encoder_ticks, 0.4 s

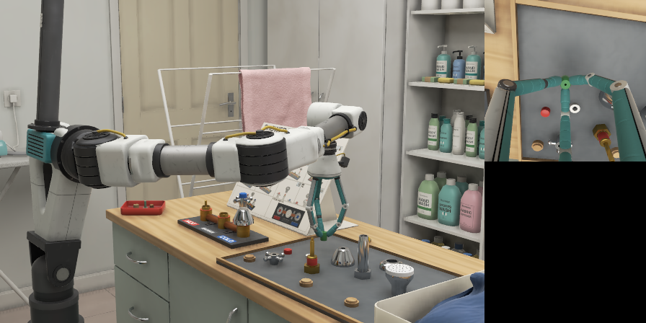R joints 104 62 -91 83 -87 96 -46, 579 -376 937, 0 0 -100, -40 -92 0, 11, tips 0 -12 199, 11 6 199, -10 6 200. Torso joints 273. Base. Camera -575 -1607 1430, 58 79 -18, 81 -59 -1
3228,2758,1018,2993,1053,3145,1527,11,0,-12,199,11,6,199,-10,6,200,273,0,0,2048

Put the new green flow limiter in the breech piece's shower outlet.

3272,2706,1052,3067,1091,3211,1660,0,0,-4,196,-2,-1,194,3,-1,195,273,0,0,2048
